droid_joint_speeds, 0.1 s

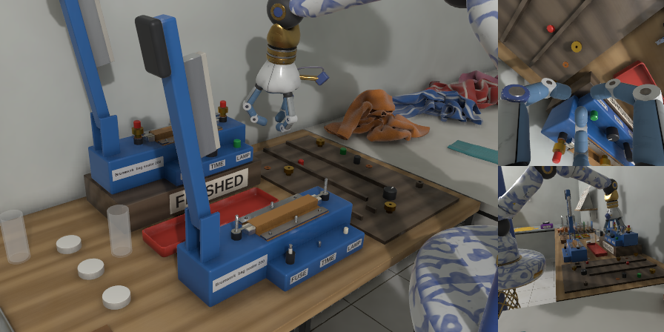R joints -19 44 35 73 -30 64 -89, 520 360 138, 12 3 -99, -82 57 -8, 29, tips 0 -23 133, 19 11 133, -20 11 133. Torso joints 469. Base. Camera -494 504 528, 90 -8 -43, -8 -100 3

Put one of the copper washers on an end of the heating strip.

[-0.23, 0.88, -0.24, -1.23, 0.13, 0.50, 0.32, 0.80, 0.000, 0.000, 0.000, 0.000, 0.000, 0.000, 0.000, 0.000, 0.000, 0.000, 0.000, 0.000, 0.00]
